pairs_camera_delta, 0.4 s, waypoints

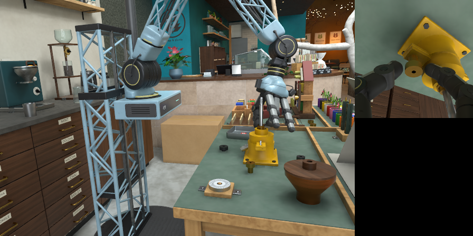R 310 20 965, -23 97 9, 24 15 -96, 33, tips 0 -29 176, 30 122 159, 0 27 178, -30 124 158. Camera 349, -6 -98 -21

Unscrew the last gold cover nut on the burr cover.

position x=+0 y=+0 z=-1 rotation rx=+0.0 ry=-0.5 rz=-0.1 grip=-9 thumb thumb_x=+0 thumb_y=+5 thumb_z=+0 index index_x=+0 index_y=+3 index_z=-2 middle middle_x=+0 middle_y=-5 middle_z=+0 ring ring_x=+0 ring_y=+0 ring_z=+0
